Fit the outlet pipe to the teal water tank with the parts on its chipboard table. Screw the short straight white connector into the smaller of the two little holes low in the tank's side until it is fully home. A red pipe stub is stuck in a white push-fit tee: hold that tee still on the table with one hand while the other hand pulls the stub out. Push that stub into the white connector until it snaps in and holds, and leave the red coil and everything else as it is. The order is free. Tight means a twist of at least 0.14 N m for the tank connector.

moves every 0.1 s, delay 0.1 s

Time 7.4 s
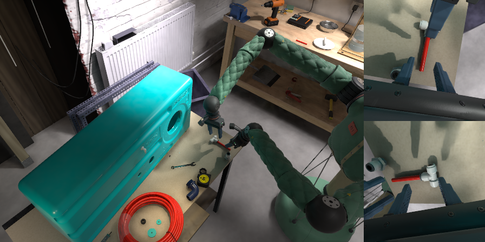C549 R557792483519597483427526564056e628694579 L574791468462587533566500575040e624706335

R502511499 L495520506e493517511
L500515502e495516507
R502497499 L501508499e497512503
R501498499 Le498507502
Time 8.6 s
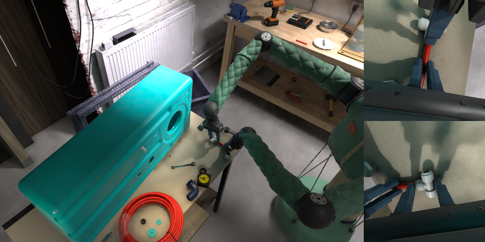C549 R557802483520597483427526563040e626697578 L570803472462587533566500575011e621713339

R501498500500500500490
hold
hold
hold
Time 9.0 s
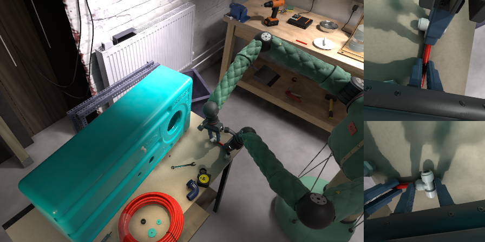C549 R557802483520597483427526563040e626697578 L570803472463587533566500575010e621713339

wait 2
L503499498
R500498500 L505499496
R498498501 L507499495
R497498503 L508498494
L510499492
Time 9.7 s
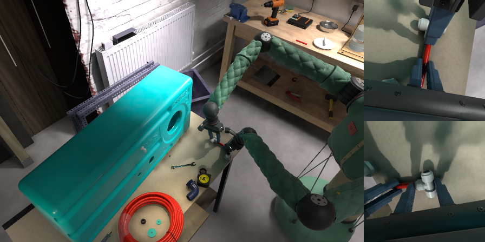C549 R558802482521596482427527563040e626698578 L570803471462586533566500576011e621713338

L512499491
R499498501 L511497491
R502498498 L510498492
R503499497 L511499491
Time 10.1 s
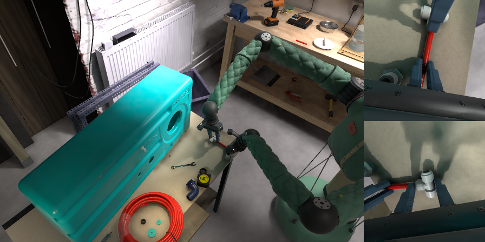C549 R557802484520597483427526563040e626698578 L574803469462587533566500575010e623713335

R503498497 L511499491
L510499492e502501495
L508499494
hold
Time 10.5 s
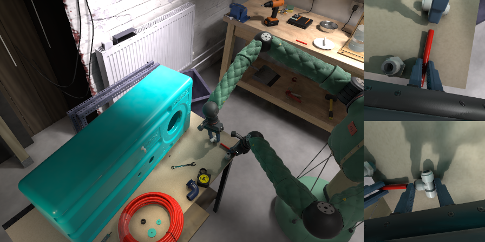C549 R557802483520597483427526563040e626697578 L578803465462587533566500575010e624712331

R501499500
hold
hold
R502498499500500500516 L503490498501498496500
L506481496501495490500
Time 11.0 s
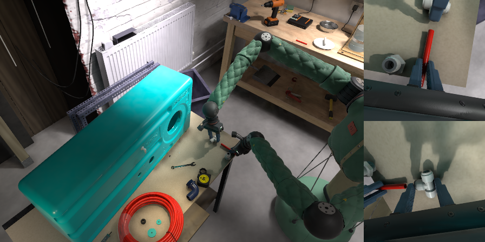C549 R557802483520597483427526563040e626698578 L578803465463587533566500575010e625712331

R501498499 L508469493500490481500
R501497499500500501500 L509461489500486474500
R501490499499501502500e498498496 L510462486501485471500e504494495
R501481499498501504500 L509467482501485469500e503503493
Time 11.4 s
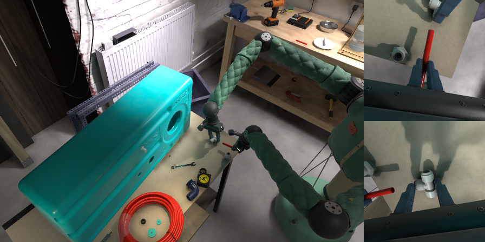C549 R557802483520597483427526563040e626697578 L581792462481594529553485584010e626706329

R506469497494502509500 L507471479501484468500e502510492
R514463496491504515500 L506473477501484468500e501514493
R525471495488505519500 L505475479501485469500
R534483493486505522500e533515546 L503476480501484469500
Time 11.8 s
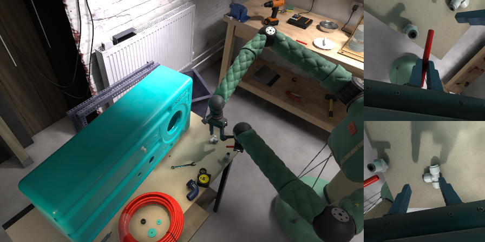C549 R560791482506597475426522564056e634691586 L584780454517594531521466592010e629707324

R534492488484505523500e530524543 L499480481501484468500
R528495483484505523500e522519530 L494483485501485469500
R519497477486505520500 L490489489501487473500
R511499474488504516500 L489493493501489478500
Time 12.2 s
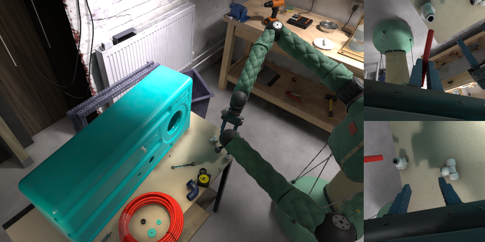C549 R572786477473586456426511566056e648695604 L583772447548579539483464592010e629713322

R506502474490503514500e493540505 L489496495501490481500
R503502474490503514500e491552505 L487496497500490481500e493528512
R501502473490503515500e489554500 L484497500500489480500e491541513
R500501469489503516500e486552494 L481498500501488478500e492552514
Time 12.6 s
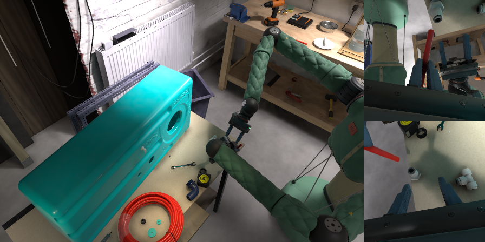C549 R575787467453570446428505569056e648708607 L578769444562561549459472587010e627721323

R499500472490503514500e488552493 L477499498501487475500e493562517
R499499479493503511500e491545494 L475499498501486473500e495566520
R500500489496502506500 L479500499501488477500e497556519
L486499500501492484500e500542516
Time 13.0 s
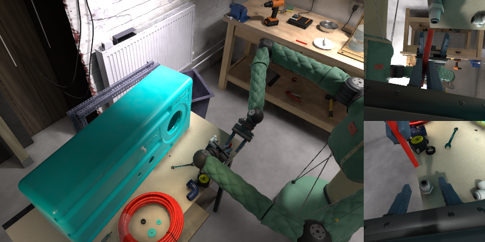C549 R575787457440554440430501571056e644728606 L569769445569541559440488579010e626743328

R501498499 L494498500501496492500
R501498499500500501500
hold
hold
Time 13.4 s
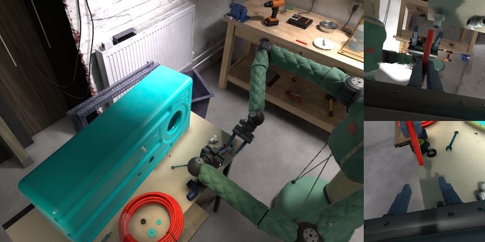C549 R575787455438550440431500572056e644730606 L563769444570526567431500572010e626753330

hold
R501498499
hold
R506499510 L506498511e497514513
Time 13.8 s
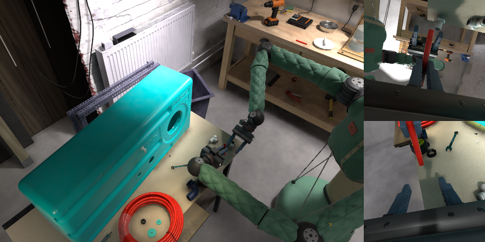C549 R575788455438550440431500572056e644731606 L563769444570526567431500572010e626753330

R514499527 L514498528e498532521
R519499540 L521499540e497535526
R520498544 L521498543
R515498530 L515497530
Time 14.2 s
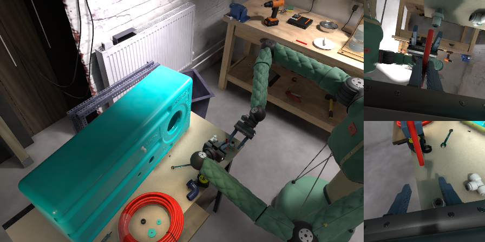C549 R578788463437550440431500572056e654730614 L567769453570526567431500572010e626762335

R508499513 L508498513
L501499500
L500500498
R500499500500500500489 L501499500
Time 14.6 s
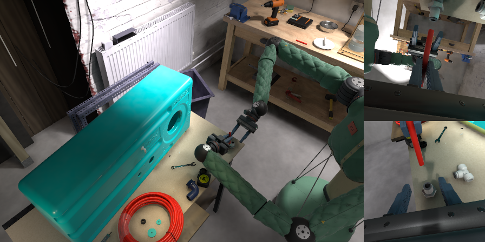C549 R583787473438550440430500572056e662730620 L572769463570526567431500572010e625764338

R498505498 L503499502
R493515494e489517492 L504502503
R491520491e487526489 L505505503
R492520491e490529491 L505507504
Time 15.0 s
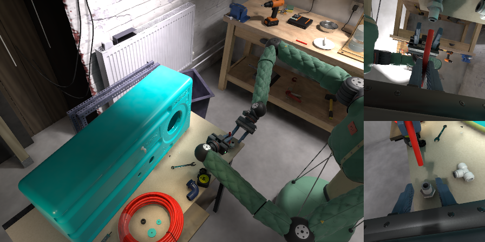C549 R581790473438550440431500572045e661733620 L572770464570526567431500572010e625765339

R495512495e494522493 L505506504
L506505505
L505503504
R502498499
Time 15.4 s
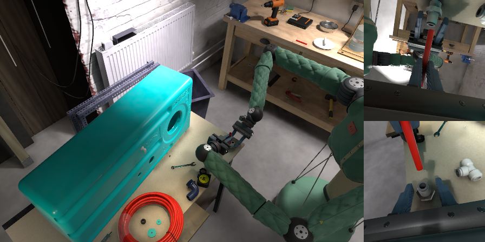C549 R579797471438550440430500572045e659741618 L574773466570526567431500572010e625766340

R501499499
R500499499500500500460 L501499499
R501499499500500500460 L501499499
R501498499500500500460
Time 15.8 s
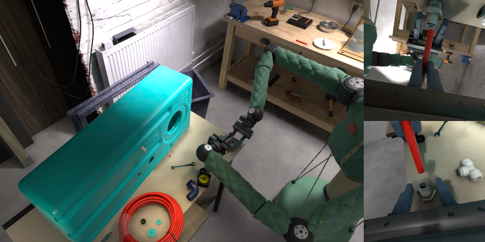C549 R579797471438550440430500572042e659741618 L574774466570526567431500572010e625767340

R501498499500500500478
hold
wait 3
L506501503501500499500
L511503508e502516509
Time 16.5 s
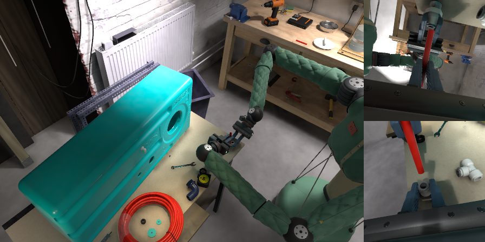C549 R579797470438550440430500572022e659741618 L574774467570526567431500572010e625767340

L512503509501500499500e503521511
L509502506e503518510
L506502503
L503502501
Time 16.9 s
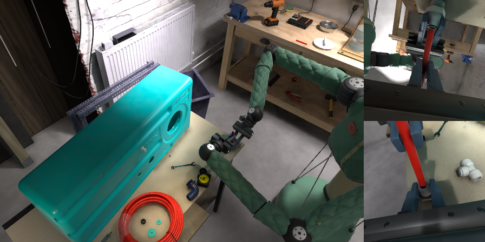C549 R579797470438550440430500572022e659741618 L578776470570524567431500572010e627773341

L501502499
R501499500 L500501498
L500500498
L500499498
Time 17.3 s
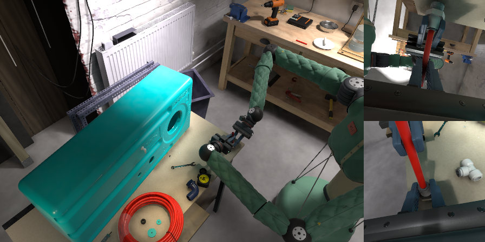C549 R579797471438550440430500572022e659741618 L578777470570524567431500572010e627774342

hold
L501499499498500502500
L503499501495500506500
L505499503491500509500
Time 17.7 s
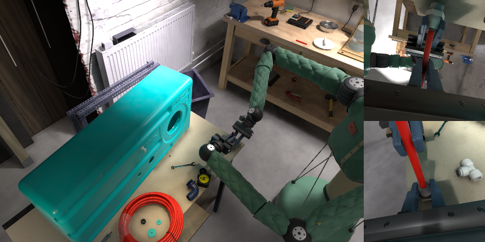C549 R579797471438550440430500572022e659741618 L578777470570526567431500572010e627774342

L507499504489500511500
L507499504490500510500
L505500503492500508500
L503500502495500505500
